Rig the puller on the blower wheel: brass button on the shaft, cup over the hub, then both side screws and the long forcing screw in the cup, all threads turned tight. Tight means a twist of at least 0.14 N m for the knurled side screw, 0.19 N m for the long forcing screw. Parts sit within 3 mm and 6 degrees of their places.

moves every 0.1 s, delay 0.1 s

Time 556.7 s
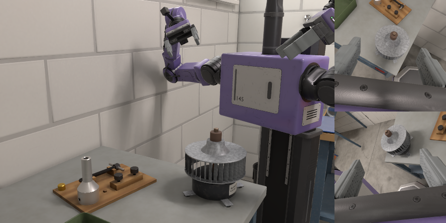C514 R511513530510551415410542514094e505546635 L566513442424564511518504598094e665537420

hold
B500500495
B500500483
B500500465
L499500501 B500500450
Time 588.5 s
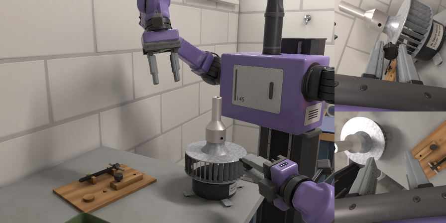C514 R494532456515596477402511481047e488499551 L545575423457500590519598509023e636540407

R445553499512527501500
R454564499511527502500
R462570500511526503500
R467572500510525503500
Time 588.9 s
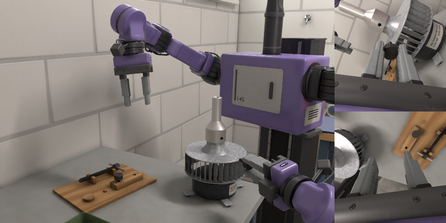C514 R475550455509599487401511513044e487504545 L545575423457500590519598509023e636540407

R471572500509524504500
R474569500508522504500
R478564500507520504500
R483556501505516503500
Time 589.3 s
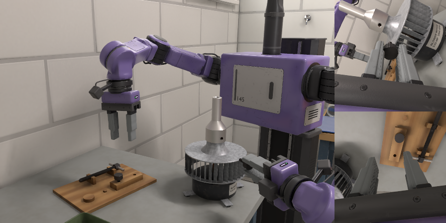C514 R465574455503600496409505541044e486514539 L545575423457500590519598509023e636540407

R490545501504512503500
R496532501502508502500
R499517500
hold
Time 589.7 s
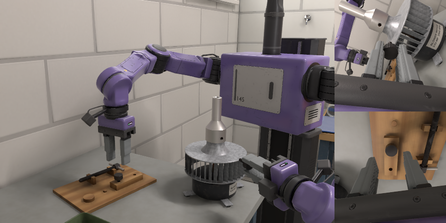C514 R462588455500600500415500553044e486522535 L545575423457500590519598509023e636540407

hold
hold
R500508501
R499515501
R499521501
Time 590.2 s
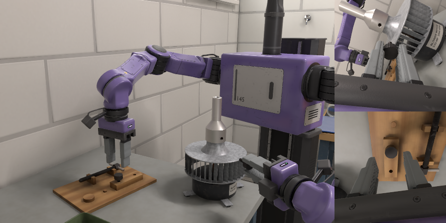C514 R462590455500600500416500554044e485523535 L545575423457500590519598509023e636540407

R499520501
R500519501
R500516500
R500513500
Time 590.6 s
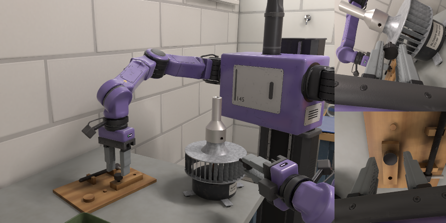C514 R462597456500600500416500554044e485527535 L545575423457500590519598509023e636540407

R500510500
hold
hold
hold
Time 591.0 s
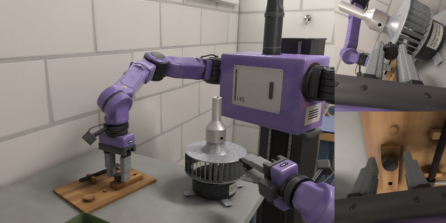C514 R462600456500600500416500554044e485529535 L545575423457500590519598509023e636540407

R500500500500499500460
R500500500500499500460
R500500500500500500476
hold
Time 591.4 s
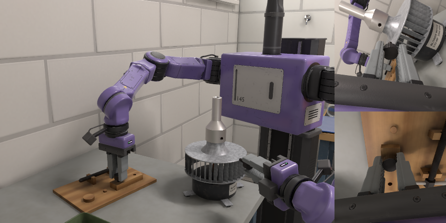C514 R462601456500600500415500553023e485529534 L545575423457500590519598509023e636540407

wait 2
R500488500 L500509501
R500476501 L499521503
R500464501499499500500 L498534504
R501460502499496501500 L498541506
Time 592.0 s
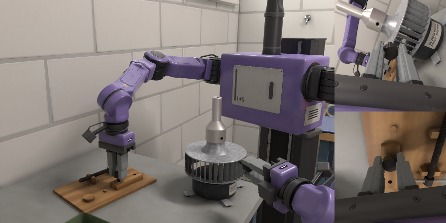C514 R462598456500600500416500554023e485527535 L545578424457500590519598509023e635540407

R502462507497482506500 L498540505e487517500
R502467512494466511500 L498533504
R503474517492452516500 L499520503
R504478519491446518500
